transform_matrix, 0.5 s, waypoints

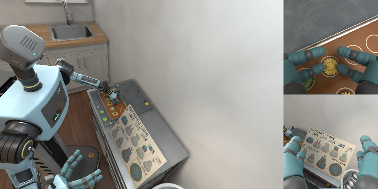R 329 -267 400, 64 77 -7, 76 -60 26, 112, tips 19 -66 131, 19 66 131, -19 66 131, -19 -66 131. L 394 395 27, 63 3 -78, 6 -100 1, 18, tips 19 17 109, 19 -17 108, -19 -19 109, -19 19 109. Base. Camera 455 -445 988, 10 70 -71, 99 -1 14
right matrix: -0.159 0.756 0.635 0.329 0.220 -0.600 0.769 -0.267 0.962 0.262 -0.071 0.400; gripper: 0.112; thumb: 0.019 -0.066 0.131; index: 0.019 0.066 0.131; middle: -0.019 0.066 0.131; ring: -0.019 -0.066 0.131
left matrix: 0.778 0.060 0.626 0.394 0.050 -0.998 0.033 0.395 0.626 0.005 -0.779 0.027; gripper: 0.018; thumb: 0.019 0.017 0.109; index: 0.019 -0.017 0.108; middle: -0.019 -0.019 0.109; ring: -0.019 0.019 0.109
base: 0.000 0.000 0.000

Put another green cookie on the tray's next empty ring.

left matrix: 0.775 0.028 0.631 0.385 0.025 -1.000 0.015 0.383 0.631 0.004 -0.776 0.053; gripper: 0.035; thumb: 0.019 0.026 0.110; index: 0.019 -0.026 0.110; middle: -0.019 -0.026 0.110; ring: -0.019 0.026 0.110
